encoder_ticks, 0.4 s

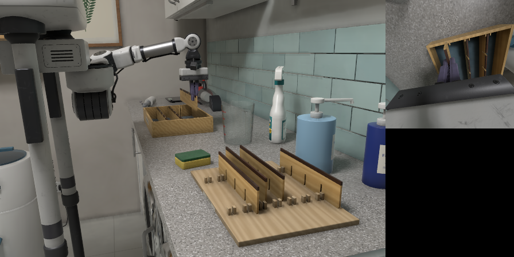R joints -89 104 76 102 73 100 75, 627 281 1056, 0 0 -100, -100 2 0, 3. Torso joints 629. Base. Camera 290 -968 1248, 24 94 -24, 97 -26 -3
1033,3234,2914,3209,2876,3188,2902,3,629,0,0,2048

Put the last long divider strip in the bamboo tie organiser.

1033,3231,2919,3186,2885,3191,2925,0,629,0,0,2048
